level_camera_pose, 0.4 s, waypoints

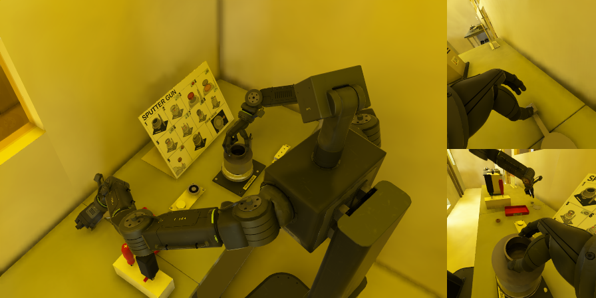R 57 1091 962, 16 79 -60, -96 0 -27, 52, tips 12 7 104, 20 71 105, 5 72 105, -8 36 47, -18 35 43. L -472 1180 723, -30 91 27, 67 0 74, 36, tips 12 -15 104, 20 -63 105, 5 -64 105, -8 -33 56, -18 -33 50. Base. Camera 1249, 0 75 66, 100 0 0
R514773491516579440404500473052t500500500i500500500m500500500r500500500l500500500 L382795431470591527567500574036t500500500i500500500m500500500r500500500l500500500 B500500500

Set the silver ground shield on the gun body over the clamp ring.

R514776490516579441404500473038t503533492i499483498m500483497 Lt500501501i500501500l499500500
